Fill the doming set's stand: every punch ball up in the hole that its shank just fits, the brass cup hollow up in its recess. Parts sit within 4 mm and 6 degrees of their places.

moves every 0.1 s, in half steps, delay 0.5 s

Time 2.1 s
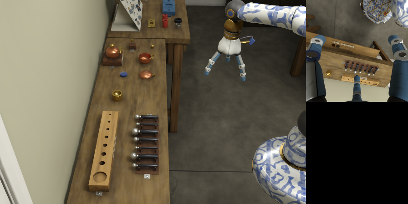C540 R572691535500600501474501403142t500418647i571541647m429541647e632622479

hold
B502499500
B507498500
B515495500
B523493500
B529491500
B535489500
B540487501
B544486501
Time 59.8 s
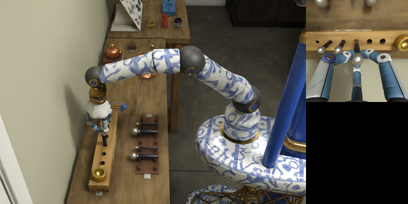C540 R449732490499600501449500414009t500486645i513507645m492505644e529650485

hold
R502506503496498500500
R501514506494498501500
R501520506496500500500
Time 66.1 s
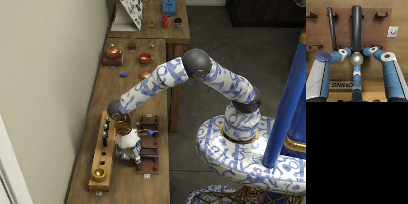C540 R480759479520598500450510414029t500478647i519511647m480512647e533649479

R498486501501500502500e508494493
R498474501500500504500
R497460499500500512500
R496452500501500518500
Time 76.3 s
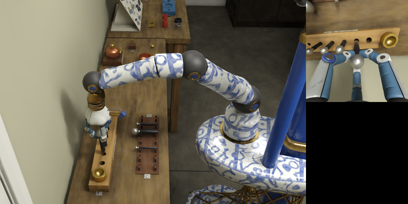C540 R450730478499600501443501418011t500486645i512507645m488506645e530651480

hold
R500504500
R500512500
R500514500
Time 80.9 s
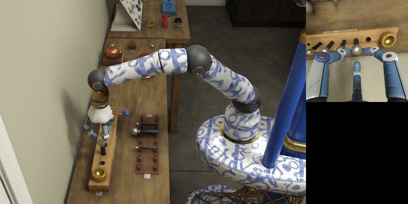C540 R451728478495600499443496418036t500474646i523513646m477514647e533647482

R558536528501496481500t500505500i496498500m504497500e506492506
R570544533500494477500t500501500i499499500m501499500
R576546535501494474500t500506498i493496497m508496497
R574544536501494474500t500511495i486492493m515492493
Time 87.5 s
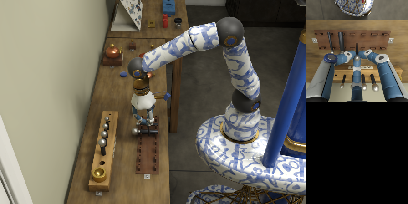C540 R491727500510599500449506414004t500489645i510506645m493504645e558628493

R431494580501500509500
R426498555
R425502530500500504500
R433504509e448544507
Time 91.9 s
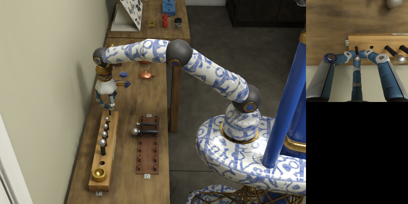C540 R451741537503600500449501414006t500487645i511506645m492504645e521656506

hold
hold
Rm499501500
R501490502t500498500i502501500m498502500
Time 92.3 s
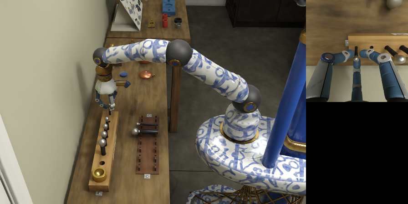C540 R451741537503600500449501414016t500483646i514509646m487507645e521656506

R504474502
R520460502m498501500
R545452502
R570466494500500496500e548448479
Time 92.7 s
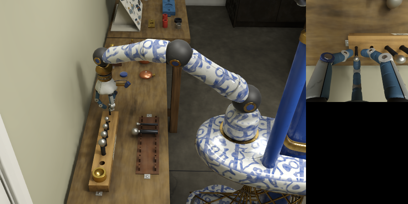C540 R451741537503600500449501414020t500482646i516510646m484509647e521656506

R591498482500500488500
R590530468502500480500
R576552456502500471500
R559562454502500471500
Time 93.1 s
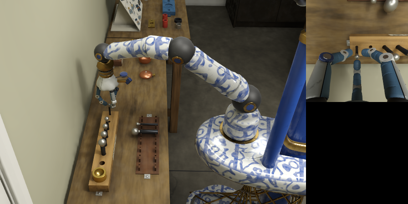C540 R455734537502600500449501414024t500480646i517511646m482510647e526650506

R542562464500500477500
R529550483
R518536494500500496500
R508522498
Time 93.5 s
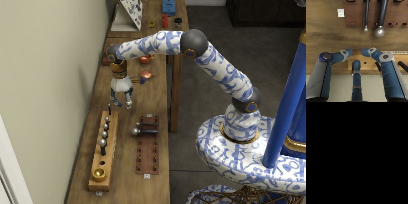C540 R471736533511599501450506414025t500480646i518511646m482510647e532643501

R502510499
hold
hold
hold
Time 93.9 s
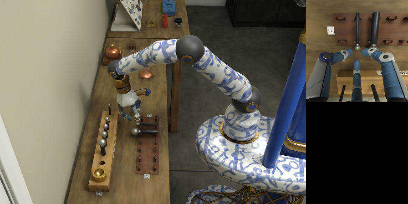C540 R480749527524597501451513414025t500480646i518511646m482510647e529647498

hold
R503512501
R504524500
R506530499e489512493
R506528499
R506524499
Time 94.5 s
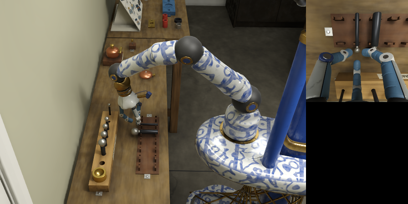C540 R480750526524597501451513414025t500480646i518511646m482510647e529648497

R505518501500502500500
hold
R500502500
hold
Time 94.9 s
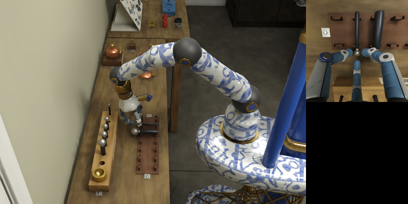C540 R481756526525597501451513414025t500480646i518511646m482510647e527649496

hold
Rt500502500i498499500m502499500
Rt500504500i496497500m504498500
Rt500504500
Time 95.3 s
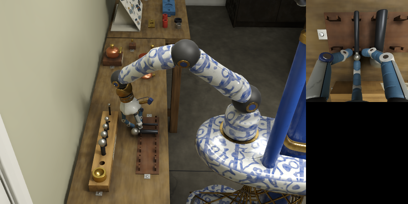C540 R482758526525597500450513414025t500480646i518511646m482510647e526650497

Rt500504500i496497500m504497500
Rt500502500i498499499m503498499
Ri499499500m502499500
Rt500501499i498499499m502499499
hold
Rt500502499
R503490501
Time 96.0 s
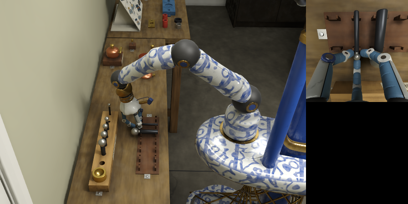C540 R482758526525597500450513414015t500484646i514508647m486508647e526650497

R507478500t500501500
R514464501501500497500i498498499
R522456501
R529454502500500496500
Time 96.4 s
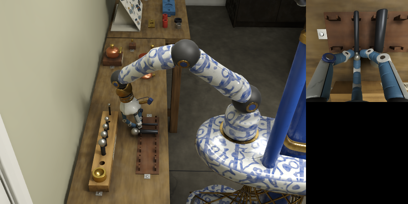C540 R482758526525597500450513414013t500485646i513508646m488507646e526650497

R537456499500500496500i499499500
R544464500
R546472499501500497500
R544480500m501499500
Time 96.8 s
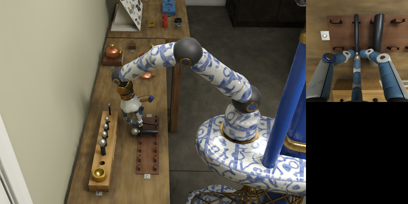C540 R484753526525597501450514414012t500485646i512507646m488507646e530646497

R537486499t500501500
R528492500
R519494501e510494494
Rt500502499i499499499
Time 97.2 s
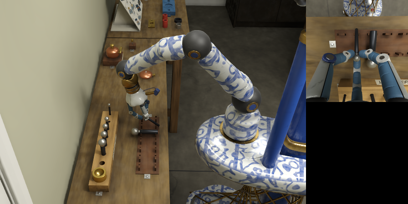C540 R492745526527596500450514414012t500485646i512507646m488507646e538639497

hold
R501500502
Rt500501500i499499500m501500500
Rt500502500i497498499m503499499
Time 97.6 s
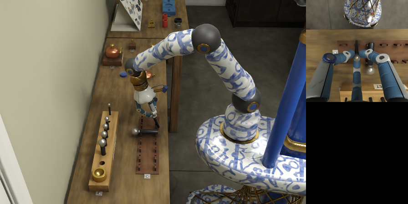C540 R499742526528596501450515414011t500486646i512507646m489506646e543636497

R500500500
R500502500
Rt500503499i496498499m503498499
R502502499t500504498i496498498m504498498
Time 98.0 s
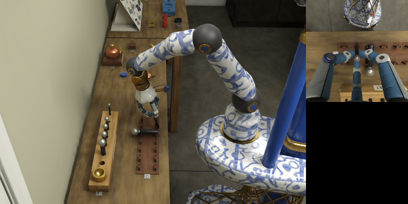C540 R499742526528596501450515415010t500486646i511507646m489506646e543636496

R503502501i496498498m504497498
Ri496497498m504497498
R498488501499498503500
R497472499500498507500
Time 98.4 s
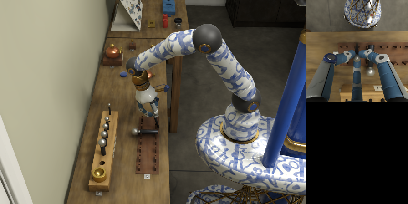C540 R499742526528596501450515414008t500487646i510506646m490506646e542636496

R496450500499500514500
R488436500499500519500
R465434500500500521500
R439444499502500520500t500504499m505497498
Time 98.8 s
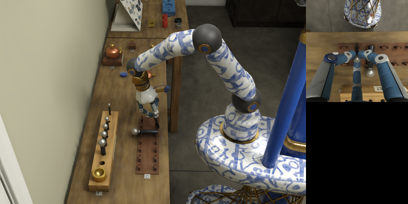C540 R500743526528596501450515414006t500488646i509505645m491505645e543635496

R413462498500500516500t500504498i495497497m505497497
R397476498499500514500t500505498i494497497m506496497
R391484496498500513500
R394488497500500512500e438542492
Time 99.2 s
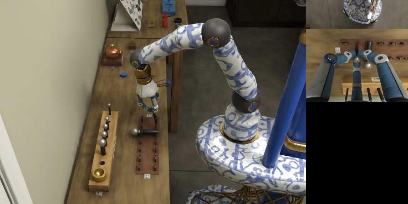C540 R497732526517599500450509414005t500488646i509505645m491505645e553630499

R401492497500500512500e441542495
R412494496501500509500e444542500
R430498499e452538505
R444504500e460536507
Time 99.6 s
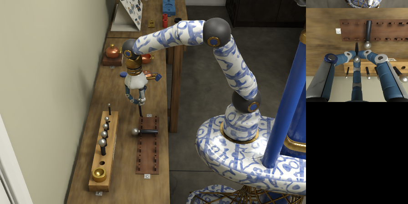C540 R478724526506600501449504414005t500489646i509505645m491505645e544634498

R459506501499500503500e472528507
R475504501e481520504
R489500502
hold
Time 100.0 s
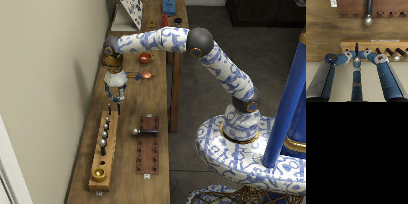C540 R459722525500600501449501414005t500489646i509505645m491505646e532643498

hold
hold
hold
R499514498
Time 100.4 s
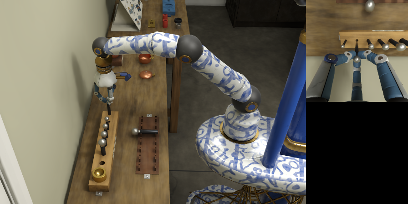C540 R451723526500600501449501414005t500489646i509505645m491505646e528648499

R499530498
R499540498
R501540497
R500532500i495496497m506496496
R500522500
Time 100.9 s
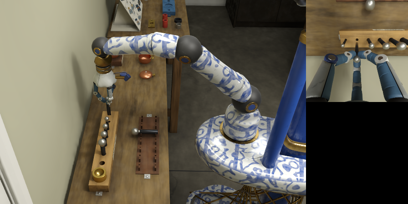C540 R451723526499600501449500414005t500489646i509505645m491505646e528648499

R501516502t500503499i497497498m505497497
R500512500i498498499m503498498
R500506500
hold
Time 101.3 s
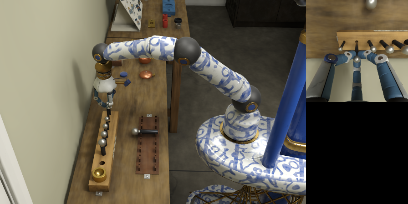C540 R451731525499600501449501414005t500489646i509505645m491505646e526650499

Ri497498498
hold
R500502500
R500508500
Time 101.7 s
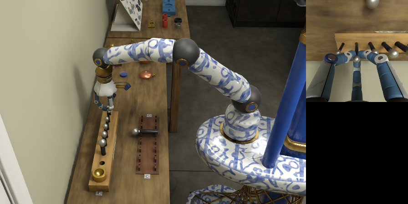C540 R451735525499600501449501414005t500488646i509505646m491505645e526651499

R501516502
R503520501
R502522499
R499518498
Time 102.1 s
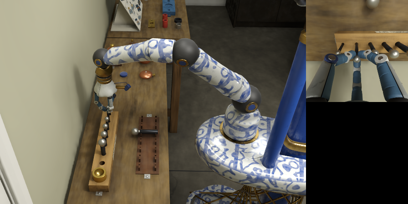C540 R451735525499600501449501414005t500489646i509505645m491505645e526651499

R500514500
R500506500499500503500
hold
R500500500500500500500
